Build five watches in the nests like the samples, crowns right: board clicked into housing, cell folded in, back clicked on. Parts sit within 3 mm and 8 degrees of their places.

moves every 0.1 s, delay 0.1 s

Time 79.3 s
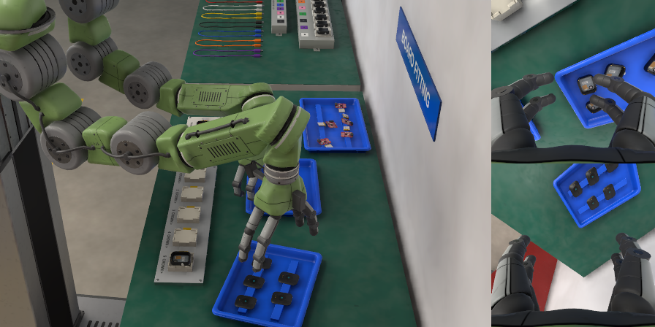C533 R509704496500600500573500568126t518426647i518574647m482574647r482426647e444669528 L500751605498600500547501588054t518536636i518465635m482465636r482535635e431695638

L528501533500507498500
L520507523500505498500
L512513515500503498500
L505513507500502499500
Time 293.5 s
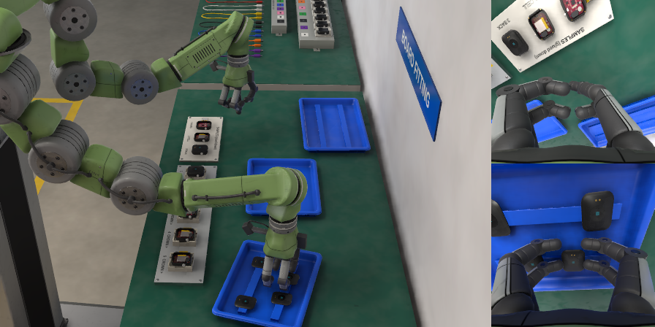C533 R513765538500600500531500595023t518478629i518517629m482523630r482477630e436706544 L487742690500600500550500586000t500500647i518489608m482489608r482512608e420705661

hold
R498497499
R498491499
R499481499
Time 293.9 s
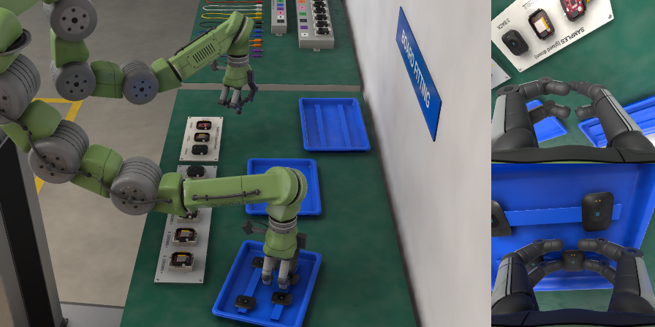C533 R513765538500600500531500595018t518480629i518514627m482523631r482477630e436706544 L487742690500600500550500586000t500500647i518489608m482489608r482512608e420705661

R499472500t500499502i500507503m500498500r500503500
R496471504m500497500
R491477511500499501500r500504500
R485485520500498501500r500504500
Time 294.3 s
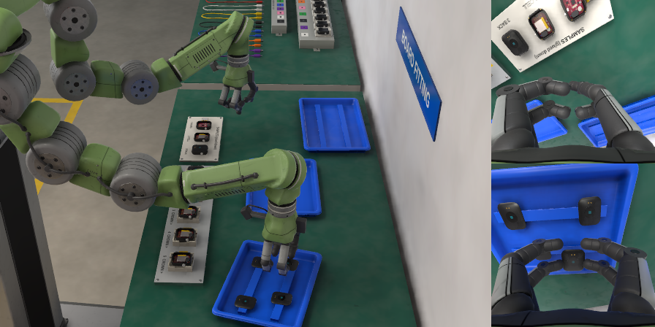C533 R512754539500600500531500595024t518479630i518519630m482523631r482477631e436704544 L487742690500600500550500586000t500500647i518489608m482489608r482512608e420705661

R478493529500497500500m500496499r500505499
R473497537500496500500
R470498542500495501500m500495498
R468499544500495501500r500505498
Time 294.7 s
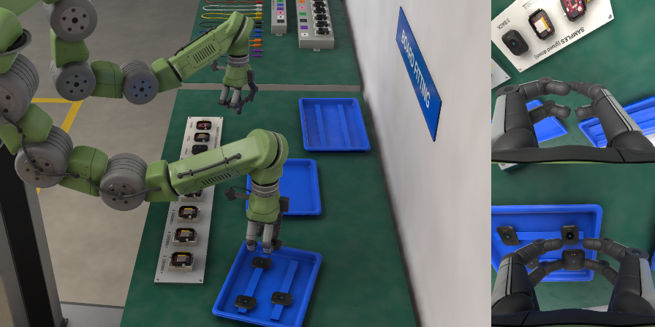C533 R502751553501600500525500597025t518479631i518520630m482523632r482477632e428707549 L487742690500600500550500586000t500500647i518489608m482489608r482512608e420705661

R468499545500495501500m500494497
R468499545500495501500r500506497
R469499544500495500500m500493497
R468499544501495500500r500507497
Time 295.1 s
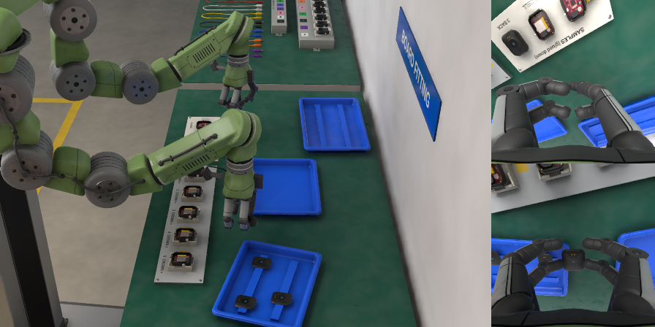C533 R488750573500600499518501598025t518479631i518520630m482523632r482477632e417711557 L487742690500600500550500586000t500500647i518489608m482489608r482512608e420705661

R468499544501495501500
R468499544501495501500m500492497
R469499545500495501500m500492496r500508496
R470499542500495501500
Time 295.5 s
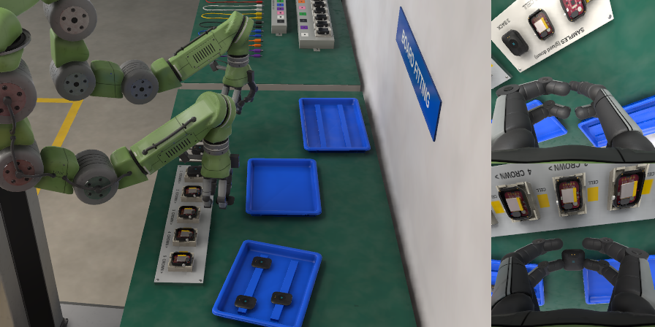C533 R474750593501600500510500599025t518479631i518520630m482523632r482477632e409713562 L487742690500600500550500586000t500500647i518489608m482489608r482512608e420705661

R472499538501496500500m500491496
R476499532501496500500r500509496
R481498526
R486499519501498501500m500490495r500509495
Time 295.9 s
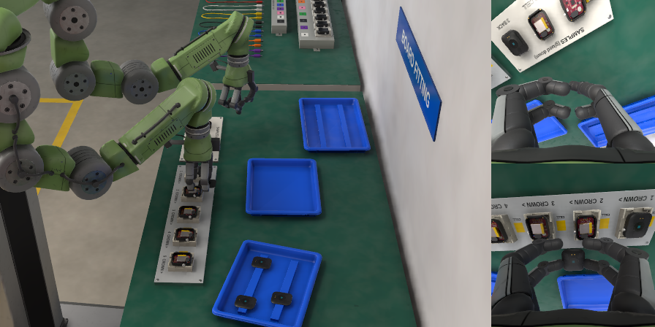C533 R463750609501600499504501600025t518479631i518520630m482523631r482477632e404714567 L487742690500600500550500586000t500500647i518489608m482489608r482512608e420705661

R491499511r500510495
R495499505m500489495
R497499501500499500500
Rr500511495
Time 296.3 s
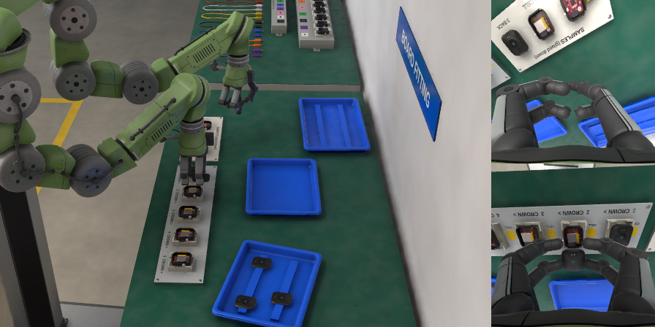C533 R460749613500600500503500600025t518479631i518520630m482523631r482477631e403714569 L487742690500600500550500586000t500500647i518489608m482489608r482512608e420705661

Rm500488494r500511494
Rr500512494
hold
Rm500487494
Rr500513494
hold
Rr500513493
Rm500486493r500514493
R497502500
R493505500m500485493
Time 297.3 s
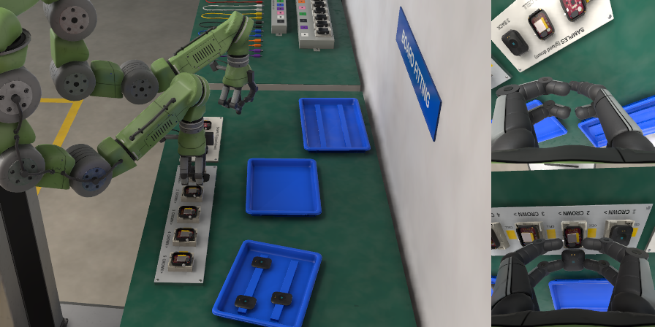C533 R460749613500600500502500600025t518479631i518520630m482523631r482477631e402714569 L487742690500600500550500586000t500500647i518489608m482489608r482512608e420705661

R489509500r500515493
R487513500501501500500e490508495
R488514500m500484492r500515492e491506494
R492512500r500516492e493504496
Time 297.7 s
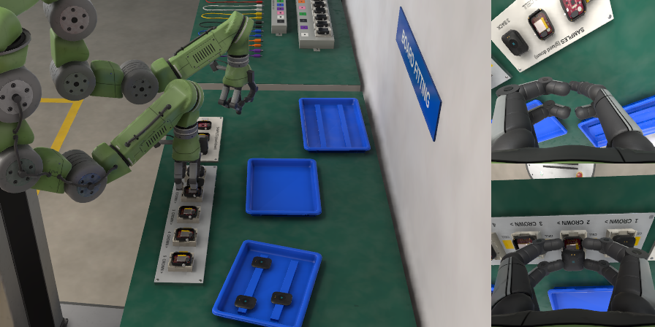C533 R455754614500600500503500600025t518479631i518520630m482523631r482477631e399717568 L487742690500600500550500586000t500500647i518489608m482489608r482512608e420705661

R495510500e496503498
R498508500m500483492
R499505499r500517491
Rm500483491
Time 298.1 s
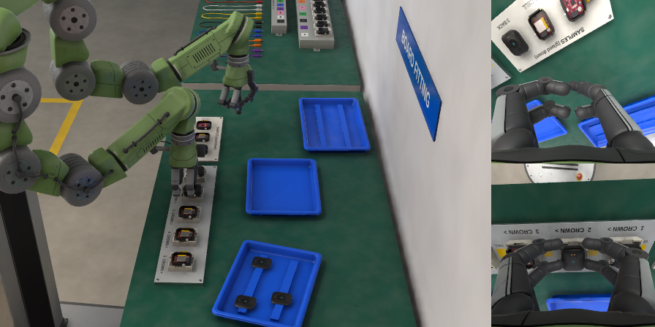C533 R454759614500600500503500600025t518479631i518520630m482523631r482477631e397718566 L487742690500600500550500586000t500500647i518489608m482489608r482512608e420705661

R499500499
Rm500482491r500518491
hold
Rt500494500i500507500m500488492r500512492
Rt500488501i500512501m500494494r500506494
Rt500489502i500512502m500497496r500503496
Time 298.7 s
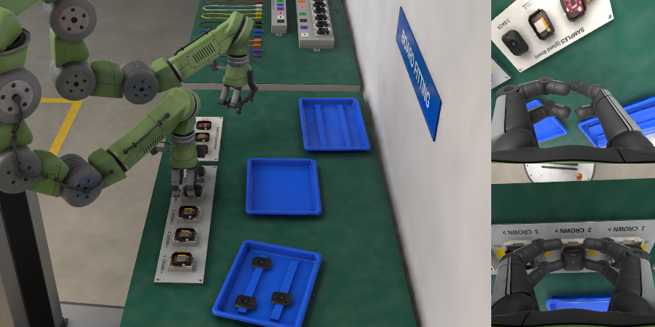C533 R454759614500600500503500600031t518476631i518523631m482523631r482477630e397719566 L487742690500600500550500586000t500500647i518489608m482489608r482512608e420705661

Rt500493502m500498498r500502498
Rm500500499r500500499
Rm500502501r500498501
Rm500504502r500496502
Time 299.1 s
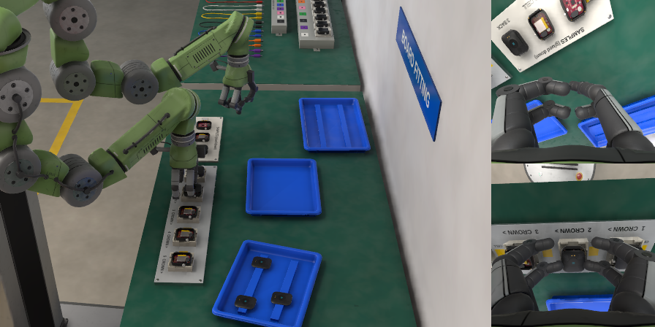C533 R454759614500600500503500600051t518467633i518533632m482524629r482476628e397719566 L487742690500600500550500586000t500500647i518489608m482489608r482512608e420705661

Rm500507503r500493503
Rm500508503r500492503
hold
Rm500504501r500496501
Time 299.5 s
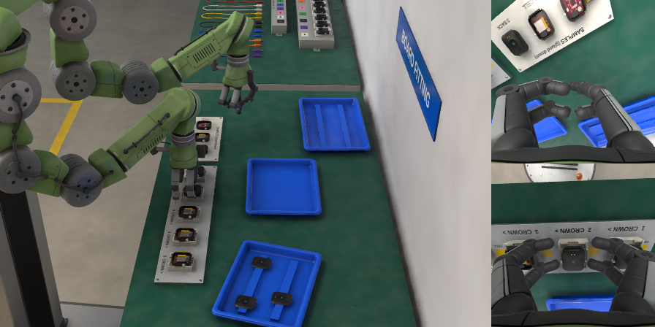C533 R454759614500600500503500600051t518467633i518533632m482531632r482469632e397719566 L487742690500600500550500586000t500500647i518489608m482489608r482512608e420705661

hold
R499497499
R499493499
R499491499
R499492499
